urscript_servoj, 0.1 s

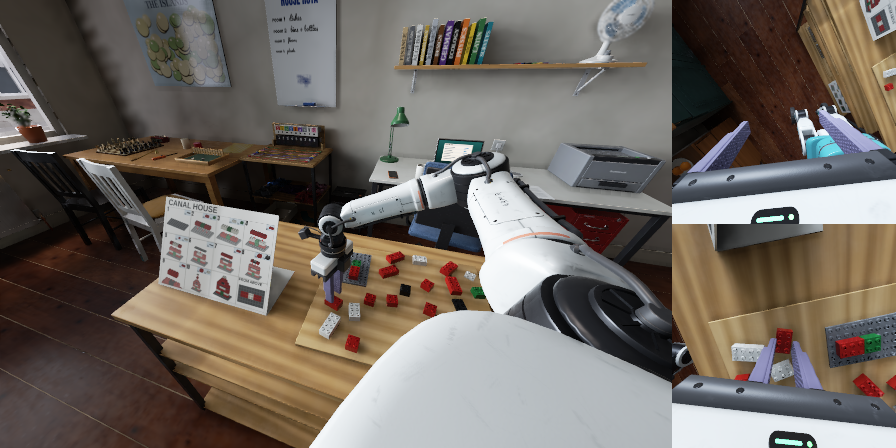R joints 99 69 -123 101 -91 66 26, 423 -401 61, 0 -1 -100, 10 -99 1, 29. L joints -14 141 46 94 142 -103 38, 359 257 494, 0 0 -100, 0 -100 0, 128. Torso joints 387. Base. Head -49 33. Camera 128 -68 597, 55 -64 -55, -76 -65 0
servoj([1.7343, 1.1967, -2.1408, 1.7547, -1.5947, 1.1548, 0.4452]) # right
rq_move(198) # right
servoj([-0.2403, 2.4595, 0.8013, 1.6423, 2.4824, -1.7917, 0.6655]) # left
rq_move(0) # left
set_torso([0.387])
set_base([0.000, 0.000, 0.0000])
set_head([-0.8612, 0.5777])

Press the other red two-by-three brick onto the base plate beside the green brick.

servoj([1.7309, 1.2036, -2.1383, 1.7572, -1.5937, 1.1467, 0.4179]) # right
set_base([0.000, 0.000, 0.0004])
set_head([-0.8589, 0.5772])
